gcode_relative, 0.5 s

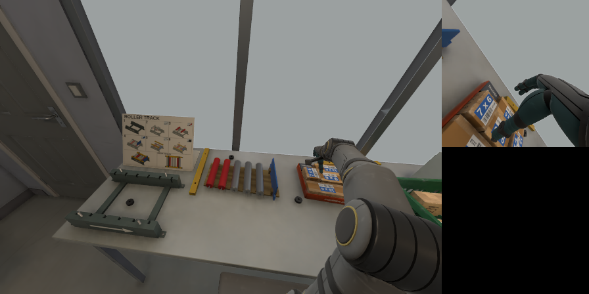R 550 -195 1004, 13 -30 -95, 98 -8 16, 80, tips 13 -7 104, 18 85 105, 3 86 105. Base. Camera 26 169 1443, 80 10 -60, 12 -99 0

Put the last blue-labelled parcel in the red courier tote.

G91 G1 X-11.3 Y4.8 Z21.8 A7.3 B-5.8 C0.9 S79.3
